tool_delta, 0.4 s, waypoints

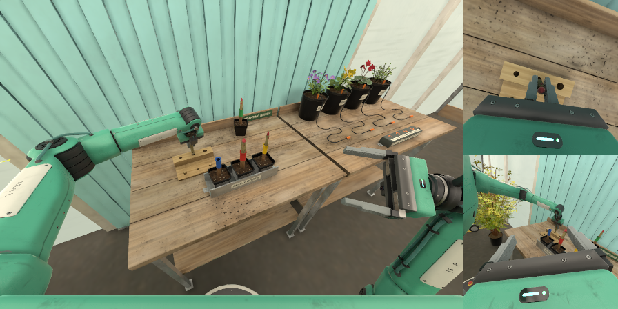R 258 272 220, -94 7 34, 30 -37 88, 110. L -205 516 612, -21 91 35, 86 0 51, 14. Camera 624, 0 69 72, 100 0 0

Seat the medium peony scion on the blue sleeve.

R500500500500500500500 L482507415480500545496
